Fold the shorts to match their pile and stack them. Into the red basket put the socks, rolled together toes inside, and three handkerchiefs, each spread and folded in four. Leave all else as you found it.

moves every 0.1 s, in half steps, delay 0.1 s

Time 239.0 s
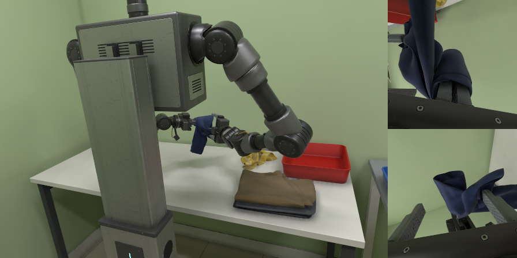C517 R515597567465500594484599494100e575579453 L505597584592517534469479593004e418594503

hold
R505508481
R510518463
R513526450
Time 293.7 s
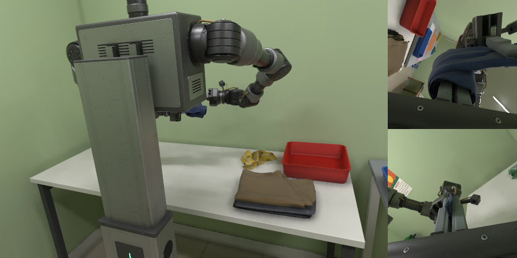C517 R493563584402495516511552584003e579526522 L498577567598505483508402518004e391589533

R498490488522502495500e514494491 L500502500510500497500
R498490488522500495500e512490493 L500500500510500497500
R498490486523500496500e512492493 L500500500510500499500
R498492486522500498500 L500500500510500499500
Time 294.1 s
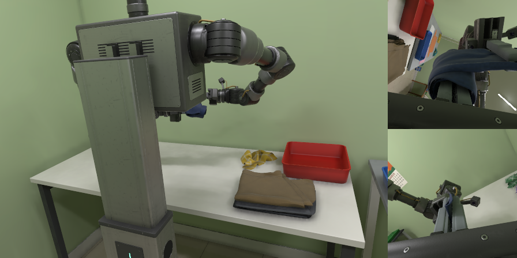C517 R493561582402495517514538591003e582524520 L498577567599505484507401510004e391589533

R498492486522500498500 L500500500512502498500
R500492487522502495500e510490494 L500500500512502498500
R500494487522502495500e514494488 L500500500512500498500
R498494486523500496500 L499500498512500498500
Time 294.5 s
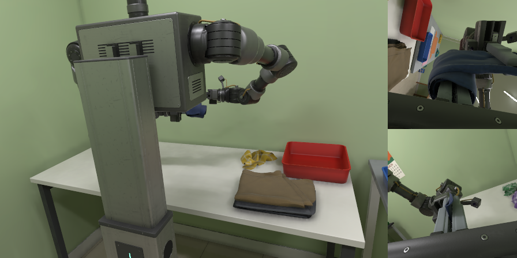C517 R492560579402495517515524596003e584523519 L498577567598505483506400503004e391589534

R498494486522500498500 L499500498513500497500
R498494486522502498500e511496491 L499502498514500498500
R498494486522502495500e512500487 L500502500512500498500
R498496486522500495500e511496491 L500500500512502498500
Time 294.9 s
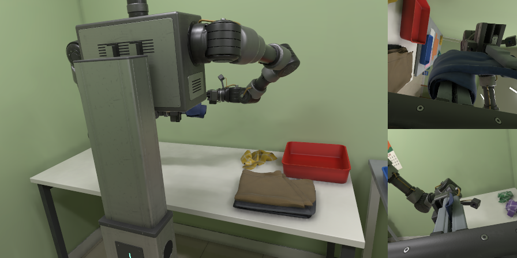C517 R492559576402494517516507598003e587522517 L498577567599505484504400493004e390589534

R498496486522500495500e504490499 L500500500512502498500
R498496486522502498500 L500500500513500500500
R498496486522502498500e508496494 L498500501512500498500
R498498486523500496500e511502488 L497500500512500498500
